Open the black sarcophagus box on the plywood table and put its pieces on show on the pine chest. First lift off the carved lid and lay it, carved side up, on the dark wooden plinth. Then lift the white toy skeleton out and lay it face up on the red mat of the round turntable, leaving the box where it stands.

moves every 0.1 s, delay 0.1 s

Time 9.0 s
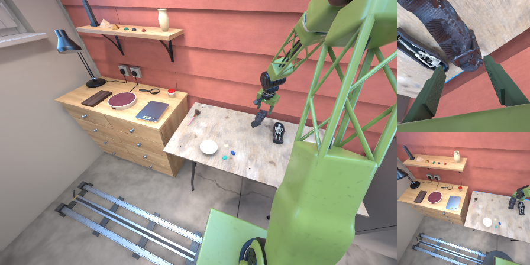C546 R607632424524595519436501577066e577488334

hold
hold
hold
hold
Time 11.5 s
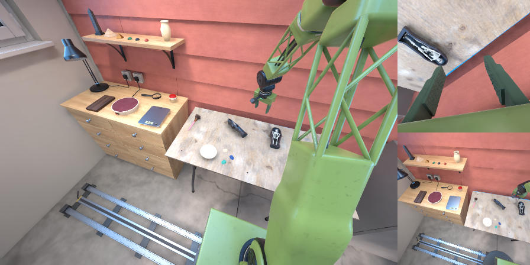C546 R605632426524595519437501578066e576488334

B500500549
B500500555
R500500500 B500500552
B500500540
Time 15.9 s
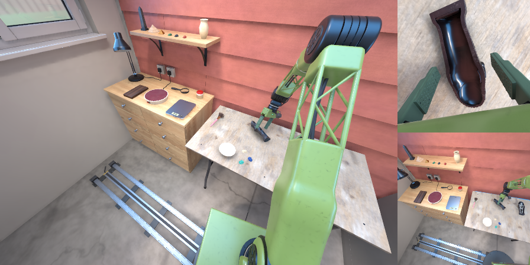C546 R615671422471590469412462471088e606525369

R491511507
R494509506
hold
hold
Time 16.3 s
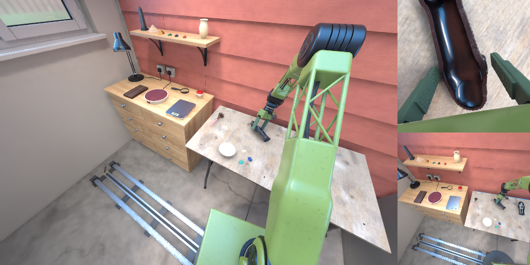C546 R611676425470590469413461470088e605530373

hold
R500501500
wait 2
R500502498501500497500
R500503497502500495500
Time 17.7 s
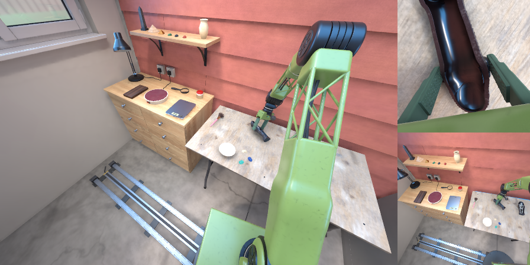C546 R612677424475592471411466469076e604529373

hold
R500499500500500500493
hold
R500495500
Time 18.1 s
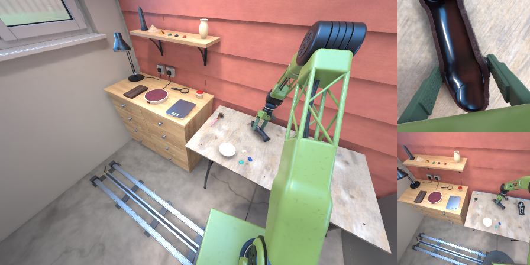C546 R612677424475592471411466469075e604529373

R500491500500500500504
R500483500502500501500
R500478501505500503500
R501477501509499505500
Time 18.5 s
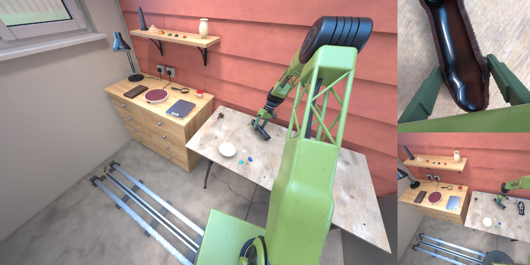C546 R612671424474593473411466468075e603526370

R502481502513498506500
R502483502515498507500
R502484503516498508500
R503485503516498508500
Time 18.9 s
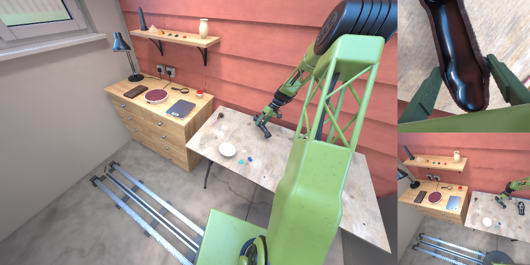C546 R612663425466594491416465459075e606517362

R503485503516499508500
R503486502515499507500
R503487502515498507500
R504487503516498508500
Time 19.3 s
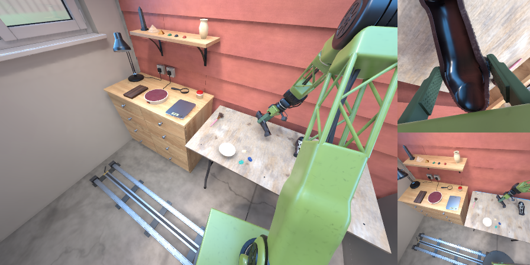C546 R613657426456589512421467449075e610511354

R504488503516498508500
R504490503516498508500
R503490502516498508500
R504491502515499508500
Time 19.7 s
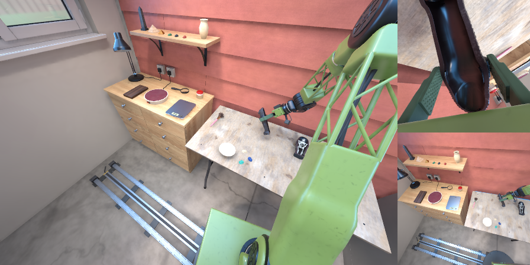C546 R615653428445577531426472439075e616510349

R503492502515498507500
R503493503516498507500
R503494502516498508500
R503495502516498508500
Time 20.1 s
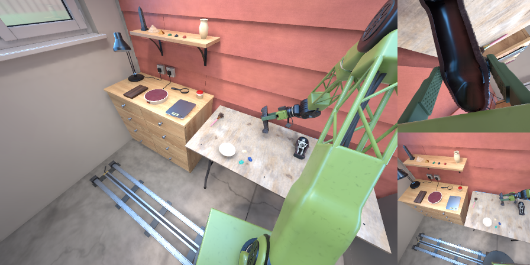C546 R616649429436562546430480431075e623512347

R503497502516498508500
R502500502516498508500
R503503501516499508500
R502505500515499507500
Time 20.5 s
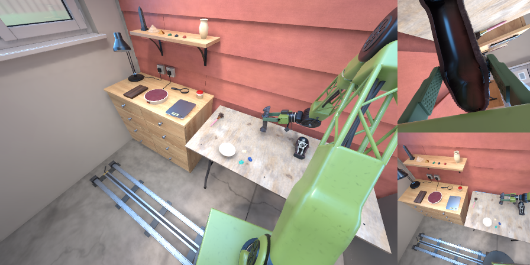C546 R617649430429541557434489426075e631518349

R501506501514498507500
R500505501512498506500
R501504500509499504500
R500501499505500502500
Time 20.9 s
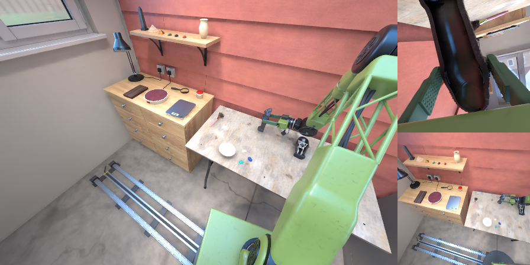C546 R618651430425523562436498423075e639529354

R500500500502500501500
hold
R500500500
R500501500500500501500
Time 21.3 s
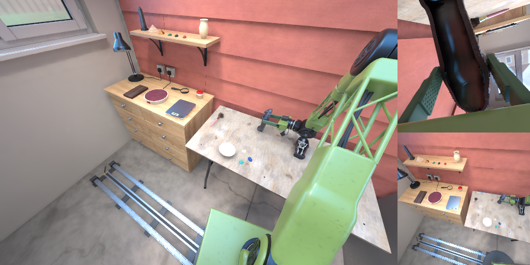C546 R618651430424520562436500423075e641531356

R500503500501500501500
R500506500502500502500
R500507499
R500506499
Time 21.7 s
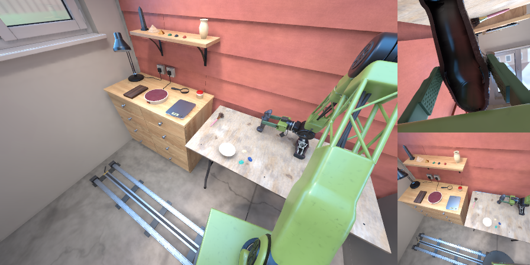C546 R618653430424518563436500423075e642533357

hold
hold
R500503500500500499529
hold
hold
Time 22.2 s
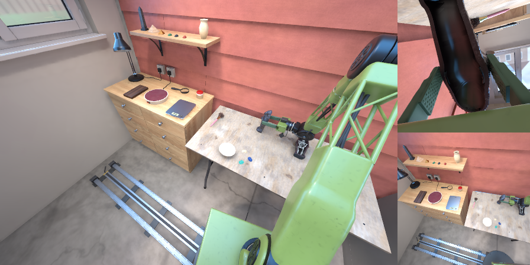C546 R618654430424517563436500423077e642535358

hold
hold
hold
R499498500
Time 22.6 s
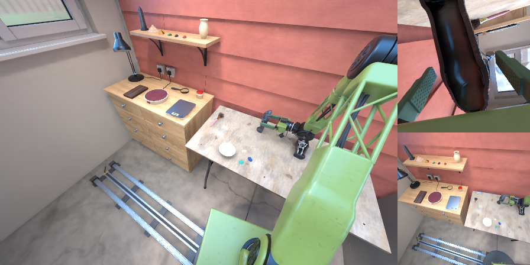C546 R618655430424517563436501423104e642535358

R500493500
R500487500
R500481500497499496500
R500476500494499491500
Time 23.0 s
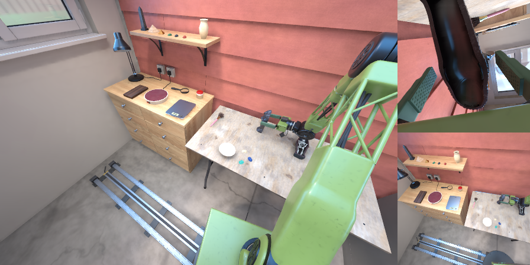C546 R618652430424518563436501423104e641533356

R500475500492499487500
R500479500491499485500
R501482499491500484500
R501484499491500484500
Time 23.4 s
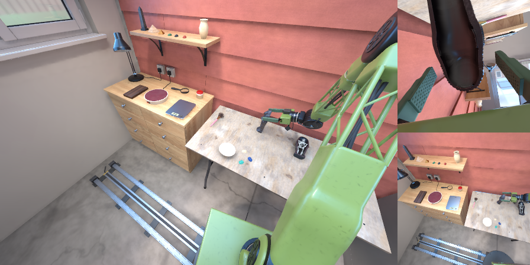C546 R618642430428537559438503422104e632517347

R500488500490499484500
R500490500490499484500
R501492500490499484500
R500494500490499484500
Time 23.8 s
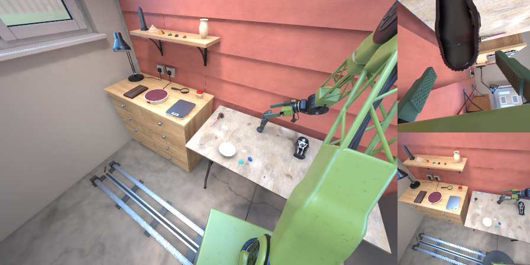C546 R618636430439561551440507420104e620504339

R500496499490499484500
R500496499491499484500
R500498500491500484500
R500499500490500484500
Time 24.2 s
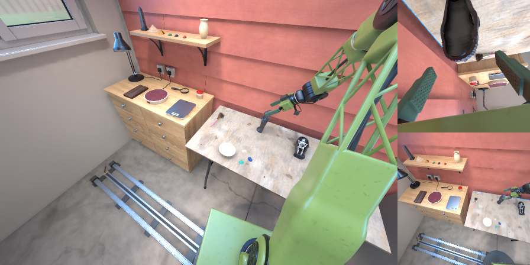C546 R618634429455580540443509418104e610497336

R500500499490499484500
R500501500490499484500
R499501499490499483500
R500501499490499483500
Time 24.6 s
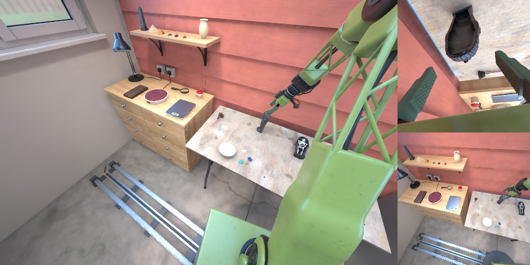C546 R618634429476593527446510416104e600494336

R500501500490499484500
R500502500490499484500
R500503499490499484500
R500503499490500484500
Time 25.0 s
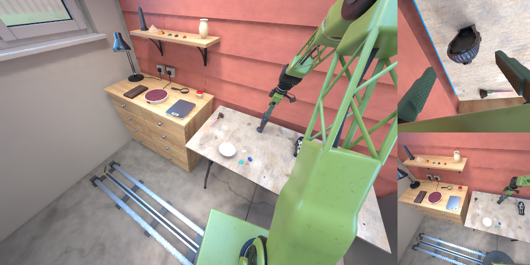C546 R618634429500599513450511414104e591494339

R501504500491500483500
R500504500491499483500
R500505499490499484500
R500506499490499484500
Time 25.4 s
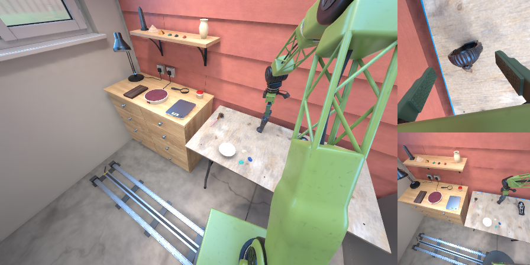C546 R618636429524597499453511412104e583497346

R500506500490499484500
R499506499490500484500
R500507500490500483500
R500506500490499483500
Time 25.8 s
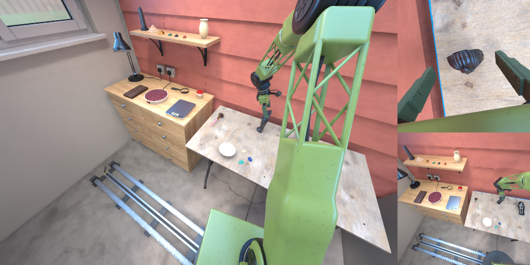C546 R618638429546588485456508410104e576503355

R500507500490499484500
R499506499490499484500
R499506500490499484500
R499506500490499484500
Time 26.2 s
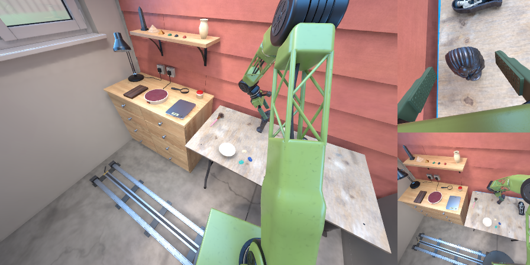C546 R618641429566571475459505409104e570512365

R500505500491499484500
R500503500491499485500
R501502500492500488500
R500501500494500491500
